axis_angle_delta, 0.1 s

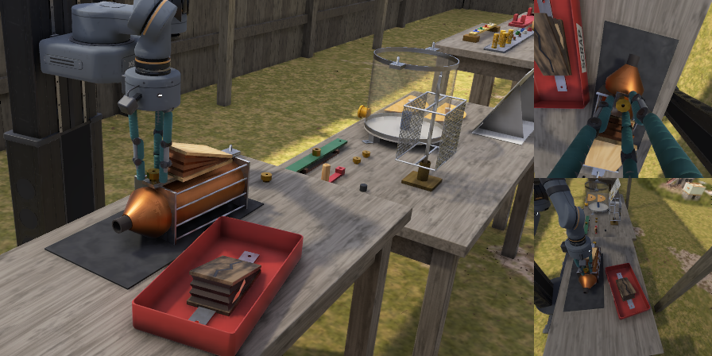R 386 -288 143, 0 0 -100, -70 -71 0, 36. Base. Camera 994 -1246 638, -33 85 -40, 92 39 6

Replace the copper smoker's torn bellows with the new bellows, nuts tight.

position: 0.0 -0.1 0.0; rotation: 0.00 0.00 1.00 13.6
base: 0.0 0.0 0.0
